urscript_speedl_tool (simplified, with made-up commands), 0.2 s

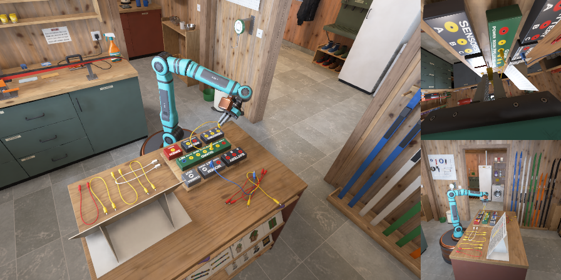R 95 811 1040, -61 61 -50, 63 -1 -78, 11. Base. Camera 979, 3 67 74, 100 -4 0

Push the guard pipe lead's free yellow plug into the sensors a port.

speedl(in_tool([0.151, -0.110, -0.039, -0.57, -0.58, -0.34]), a=5)
rq_move(255)
set_base([0.000, 0.000, 0.00])
